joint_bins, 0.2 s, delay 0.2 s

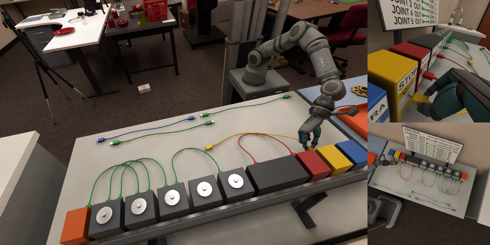R joints -23 42 -36 77 -24 39 118, 656 -105 54, 55 0 -84, 1 -100 0, 4, tips 12 27 104, 13 50 106, 6 37 54. Torso joints 389. Base. Camera 932 -579 611, -69 7 -72, 19 98 -9

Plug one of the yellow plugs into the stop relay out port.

130 133 129 120 130 134 129 0 128 128 128 128 128 128 128 128 128 128 128 128 128
